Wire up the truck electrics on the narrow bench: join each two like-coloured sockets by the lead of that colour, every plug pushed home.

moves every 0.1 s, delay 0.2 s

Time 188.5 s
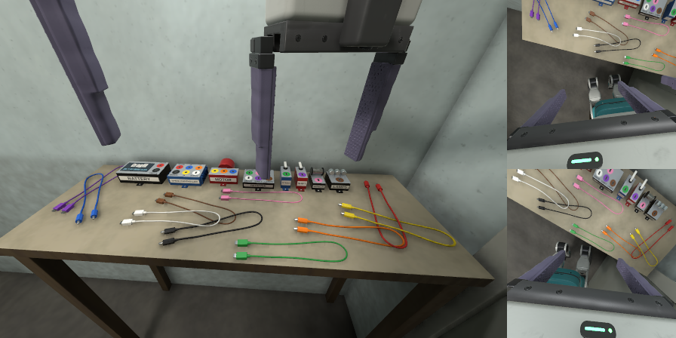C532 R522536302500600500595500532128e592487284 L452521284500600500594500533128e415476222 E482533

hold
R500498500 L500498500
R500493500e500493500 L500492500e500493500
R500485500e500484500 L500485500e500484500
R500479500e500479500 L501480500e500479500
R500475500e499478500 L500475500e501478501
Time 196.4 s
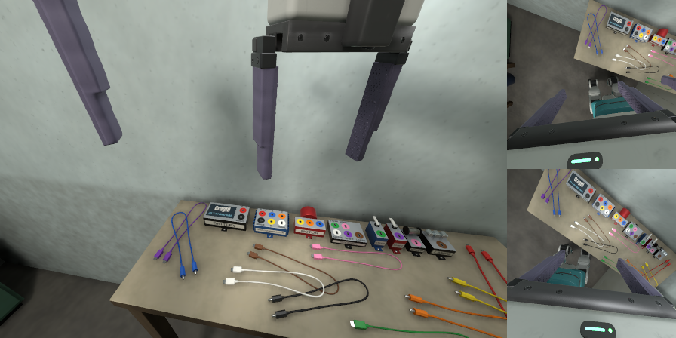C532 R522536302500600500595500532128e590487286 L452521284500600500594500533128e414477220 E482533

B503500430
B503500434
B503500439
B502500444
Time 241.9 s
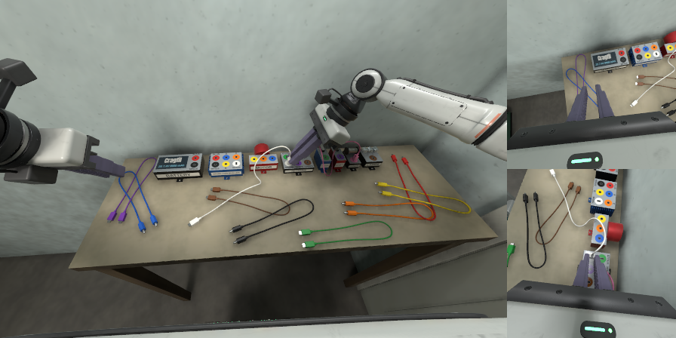C549 R531608347449586497492499600012e610548289 L426581312498588547600500505020e368524236 E498550

R500500500
R500499500
hold
hold
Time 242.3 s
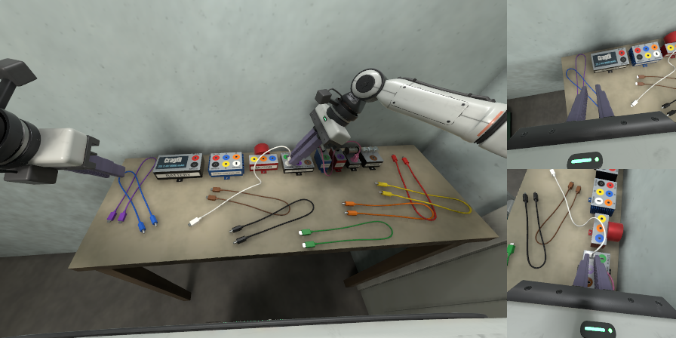C549 R531608346449586497492499600012e610546288 L426581312498588547600500505020e368524235 E498550

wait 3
R500499500500500500510
R500499500500500500506
hold
hold
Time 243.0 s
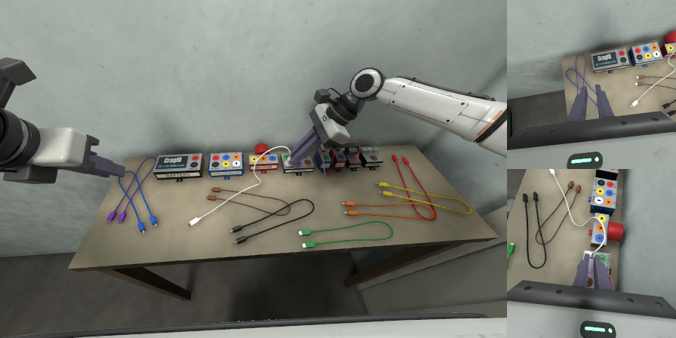C549 R531608346450587496492500600012e610546288 L426581312498588547600500505020e368524235 E498550

R502495500 L504502499497502500500
R506488500 L511506497490507500500
R510479500500504500500 L517509496484511501500
R513472499500511500500 L522511494480514501500e518473535
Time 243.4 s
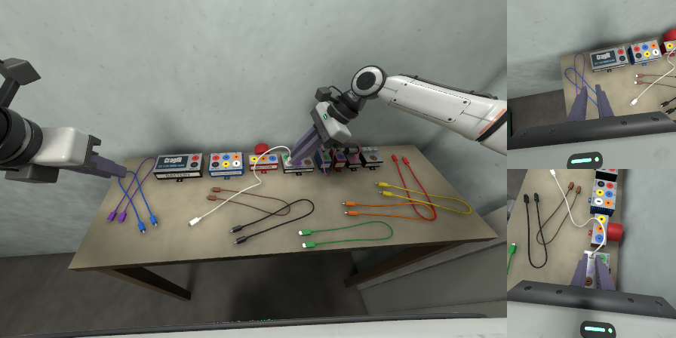C549 R532606346450587497492500600018e610545288 L428582311499590543600500502020e368523236 E498550

R515470497500519500500 L524511493478515502500
R516472492500525499500 L524511493478515504500
R518478487499527499500 L525512494478515505500
R521485483499528500500 L525512494478515506500
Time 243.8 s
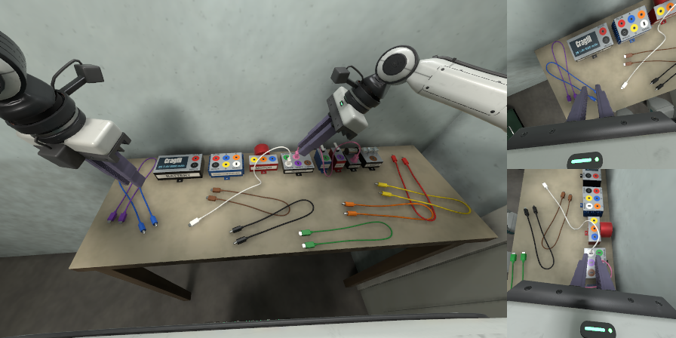C549 R538595345451587508514499599018e617541283 L437587309502599513598500481020e375513251 E498550

R523490481499528500503 L525512494479516508500
R524491480499528500500 L524512494480516509500
R525492480499529500500 L524512494481515510500
R525493480499529500500 L525512494482515511500e560510539
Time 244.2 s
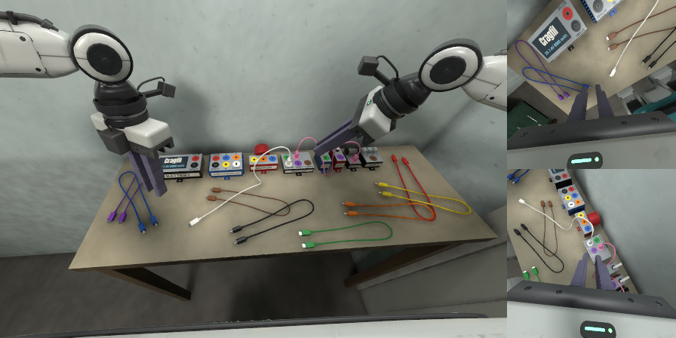C549 R547588338459587527554499584018e628537270 L448592306491598480591500458020e393509273 E498550

R524493480498528500500 L525513494482515513500e565514534
R524493480498528500500 L524513494483515514500
R524493480498528500500 L522516494484516515500
R525493480499529500500 L519519494484516515500
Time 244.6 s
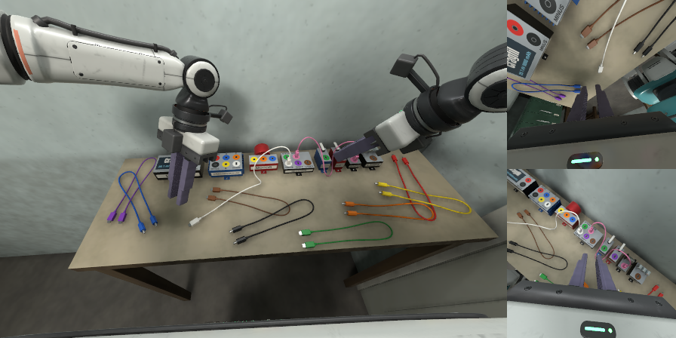C549 R558584329474588541584500554021e634535258 L459597304467585458579500438020e419513291 E498550

R523493482499527500500 L513520495487513514500
R519494485499523500500 L505520496492509510500
R513496490499516500500 L500515497497505505500
L499507499499502502500
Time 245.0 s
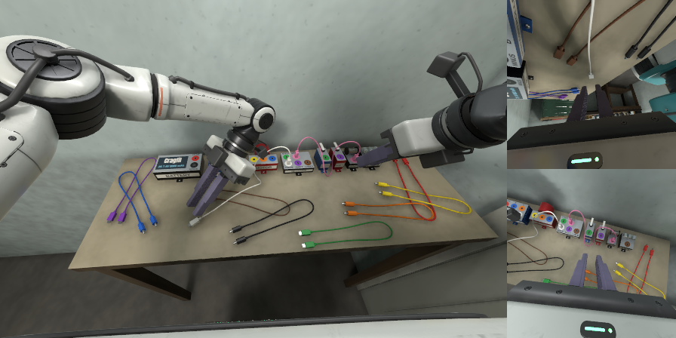C549 R568581321493588547599500515021e637534251 L466605301441564451564500423020e447528298 E498550

R501500499
hold
hold
L497505498501500499500
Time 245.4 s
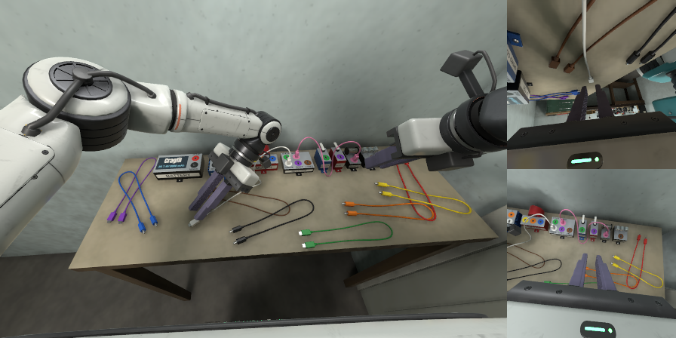C549 R571580319498588547600500505021e637534251 L466608301437561451561500421020e451533298 E498550

L496511496
L496513496
L498511498e500501499
Re500496499 L499508499e501501499
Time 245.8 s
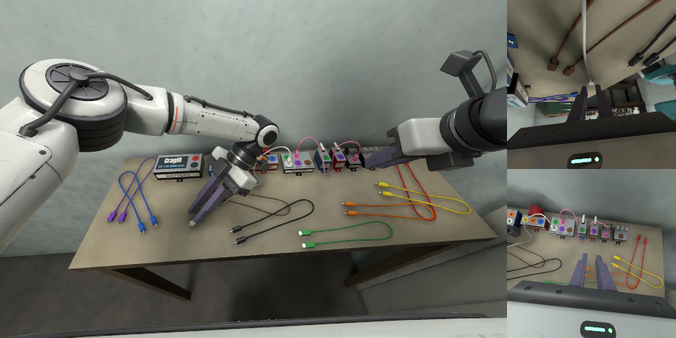C549 R571580319497588547600500505021e637534251 L465611300438562452561500421020e450533298 E498550

L500505499
hold
hold
L500500500500500500479
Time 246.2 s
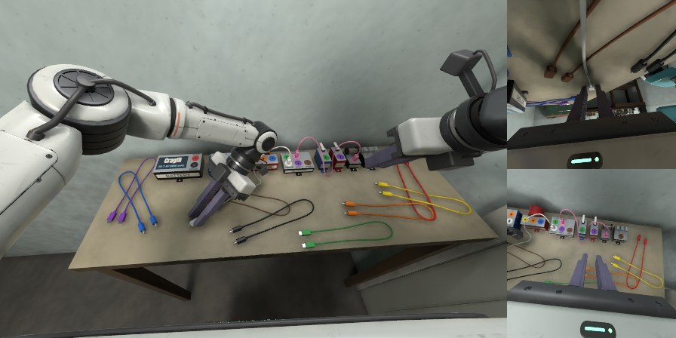C549 R571580319497588547600500505021e637533251 L464614299438562452561500421020e450535298 E498550

hold
hold
hold
hold
hold
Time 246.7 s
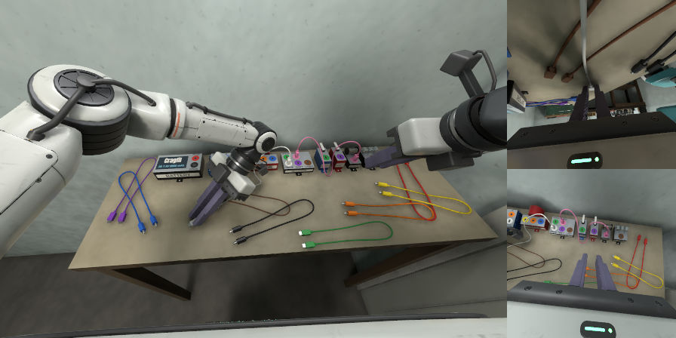C549 R571580319497588547600500505021e637533251 L464614299438562452561500421012e450535298 E498550

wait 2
L500492500
L500483500
L500476500
L500475500
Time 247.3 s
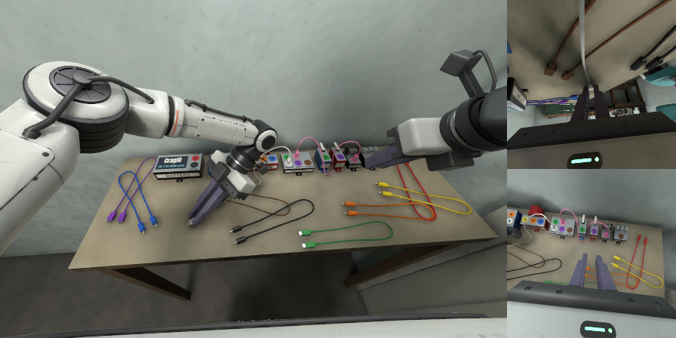C549 R571580319497588547600500505021e637533250 L464612299438562452561500421012e450534298 E498550

L500484500
L500495500
L500499500500500500500
L500500500
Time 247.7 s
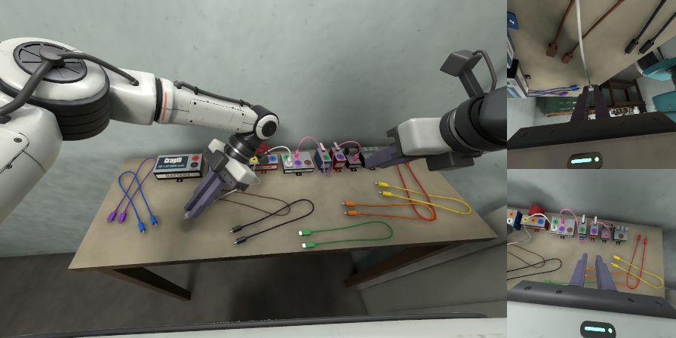C549 R571580319497588547600500505021e637533251 L464604299438562452561500421012e448528298 E498550

hold
L501499501501500499500
L504496505505503494500e493485498
L509491509509506487500e484473496
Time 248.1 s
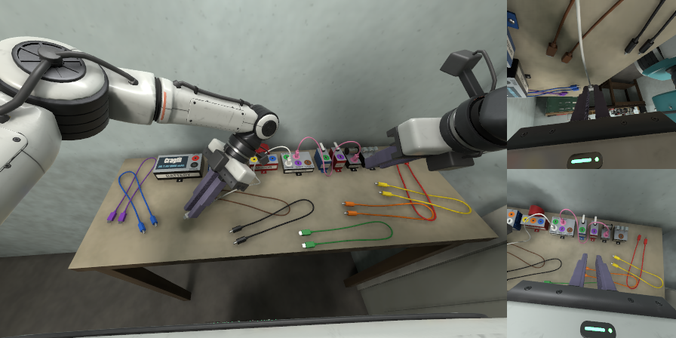C549 R571580319497588547600500505021e637533251 L464604299438562452561500421012e448528298 E498550

L512487512512508482500
L515486515513509479500
L516488517513509477500
L517490517512509477500
